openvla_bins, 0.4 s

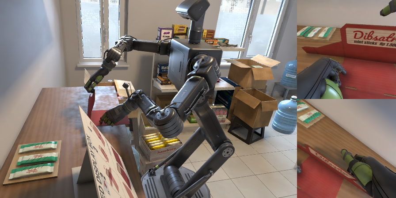R -269 -33 1158, 5 92 38, -97 13 -20, 0, tips 65 96 80, 23 80 105, 5 84 111, -13 78 106, -31 69 91. L -210 111 1118, -43 53 73, 76 -23 61, 48, tips 14 -4 123, 15 -90 125, 6 -44 74, -10 -40 66, -21 -39 59. Base. Camera 597, 7 -91 -42

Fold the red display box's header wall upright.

154 135 139 128 128 128 0 128 128 128 128 128 128 128 128 128 128 128 128 128 128 128 128 128 128 128 128 128 125 128 128 128 128 128 128 128 128 128 128 128 128 128 128 128 128 128 128
